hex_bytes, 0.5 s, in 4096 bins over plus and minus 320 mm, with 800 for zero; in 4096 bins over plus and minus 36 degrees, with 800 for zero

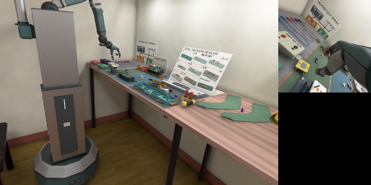R -209 287 1682, 17 98 13, 76 -22 61, 39, tips 15 10 124, 15 84 125, 6 43 75. Base. Camera 428, 2 36 93, 100 -6 0

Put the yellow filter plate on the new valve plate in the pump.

86F7FB9B0A7A7DD72F97F800800800800800800800800800800800800
